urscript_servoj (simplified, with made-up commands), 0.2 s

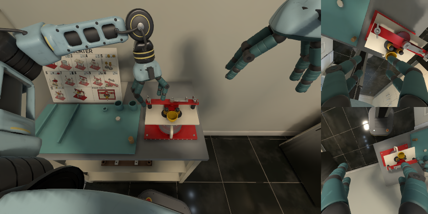R joints 152 29 -120 94 -38 94 142, 403 -119 420, 0 0 -100, 0 100 0, 112, tips 19 -66 131, 19 66 131, -19 66 131, -19 -66 131. L joints 107 49 -94 107 -63 92 10, 410 147 253, -18 -16 -97, 66 -75 0, 55, tips 19 36 131, 19 -36 131, -19 -35 131, -19 35 131. Torso joints 731. Base. Camera 126 23 585, 60 19 -78, 30 -95 0
right: servoj([2.6526, 0.5008, -2.0986, 1.6360, -0.6704, 1.6493, 2.4813])
right: rq_move(0)
right: set_thumb([0.019, -0.066, 0.131])
right: set_index([0.019, 0.066, 0.131])
right: set_middle([-0.019, 0.066, 0.131])
right: set_ring([-0.019, -0.066, 0.131])
left: servoj([1.8679, 0.8539, -1.6484, 1.8632, -1.1018, 1.6102, 0.1824])
left: rq_move(129)
left: set_thumb([0.019, 0.036, 0.131])
left: set_index([0.019, -0.036, 0.131])
left: set_middle([-0.019, -0.035, 0.131])
left: set_ring([-0.019, 0.035, 0.131])
set_torso([0.731])
set_base([0.000, 0.000, 0.0000])

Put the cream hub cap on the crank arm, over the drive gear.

left: servoj([1.8502, 1.1071, -1.6685, 1.9073, -1.1509, 1.6456, 0.1301])
left: set_thumb([0.019, 0.035, 0.131])
left: set_index([0.019, -0.035, 0.131])
set_base([0.000, 0.000, 0.0001])
